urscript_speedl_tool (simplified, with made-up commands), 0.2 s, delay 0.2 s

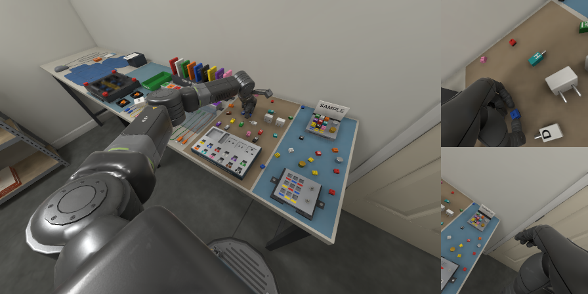R 325 42 137, 0 100 0, 60 0 80, 96, tips 15 -12 123, 21 106 124, 4 106 125, -13 107 122, -28 104 102. L 115 501 604, -7 99 -14, -47 -16 -87, 10, tips 17 -29 106, 18 -65 108, 6 -43 74, -10 -40 67, -21 -39 60. Base. Head 37 46. Camera 500, -5 78 63, 100 7 0

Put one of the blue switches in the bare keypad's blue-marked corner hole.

right: speedl(in_tool([0.000, 0.000, 0.000, 0.00, 0.00, 0.00]), a=5)
right: rq_move(0)
right: set_thumb([0.000, 0.000, 0.000])
right: set_index([0.000, 0.000, 0.000])
right: set_middle([0.000, 0.000, 0.000])
right: set_ring([0.000, 0.000, 0.000])
right: set_little([0.000, 0.000, 0.000])
left: speedl(in_tool([-0.002, 0.000, 0.013, 0.00, 0.00, 0.00]), a=5)
left: rq_move(228)
left: set_thumb([0.000, 0.000, 0.000])
left: set_index([0.000, 0.000, 0.000])
left: set_middle([0.000, 0.000, 0.000])
left: set_ring([0.000, 0.000, 0.000])
left: set_little([0.000, 0.000, 0.000])
set_base([0.000, 0.000, 0.00])
set_head([0.00, 0.00])
